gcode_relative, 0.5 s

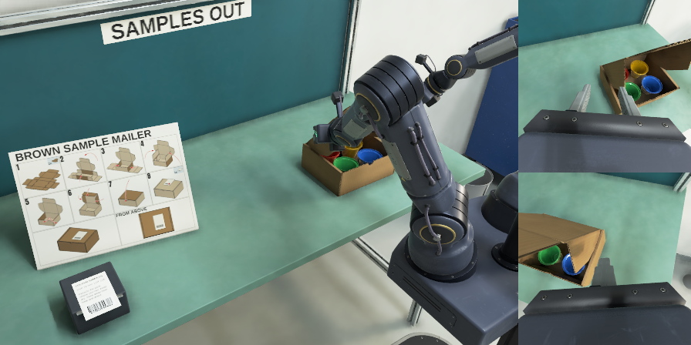R 517 -172 202, 57 24 -78, 38 -92 0, 0. L 478 164 219, 73 -32 -60, -41 -91 -2, 50. Base. Camera -386 938 923, 68 -44 -59, -53 -85 2

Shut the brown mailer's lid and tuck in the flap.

T1 G91 G1 X20.5 Y-0.6 Z-3.1 A1.0 B-1.0 C12.8 S0.1
T2 G91 G1 X2.1 Y1.5 Z7.8 A-1.0 B-8.8 C-11.8 S50.2
